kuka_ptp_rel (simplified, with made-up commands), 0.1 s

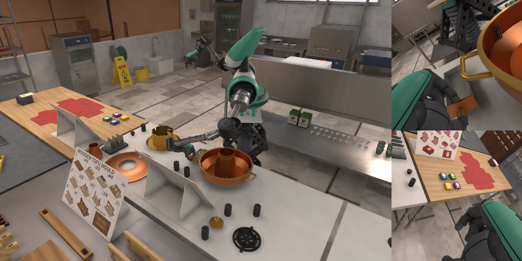R joints 87 57 -40 119 79 -106 42, 421 -206 446, 1 0 -100, 98 18 1, 28, tips 15 17 124, 15 77 125, 7 43 74, -10 40 66, -21 39 60. L joints 27 65 -34 68 110 -109 -116, 314 433 46, -25 -13 -96, 37 90 -22, 9, tips 15 -32 124, 16 -67 125, 6 -44 66, -10 -40 58, -21 -40 53. Torso joints 315. Base. Camera 84 1751 981, 13 -87 -48, -99 -15 0

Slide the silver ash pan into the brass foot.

R: PTP_REL {A1 0.09, A2 -0.05, A3 0.01, A4 -0.01, A5 0.02, A6 -0.08, A7 0.03}
R: GRIP(28.8)
L: PTP_REL {A1 2.70, A2 -0.49, A3 -2.04, A4 -0.74, A5 0.38, A6 -0.25, A7 0.69}
L: GRIP(0.0)
L: SET_little({little_x -0.1, little_y -0.4, little_z -1.1})
